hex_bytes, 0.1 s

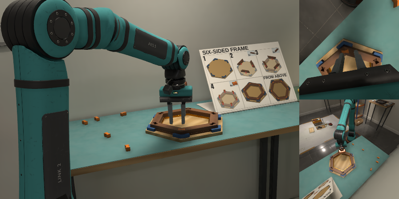R 74 387 1122, 0 100 0, -99 0 16, 31. Camera 455, -2 26 96, 100 6 0

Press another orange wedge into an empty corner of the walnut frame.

7D99057FC802802732B7D
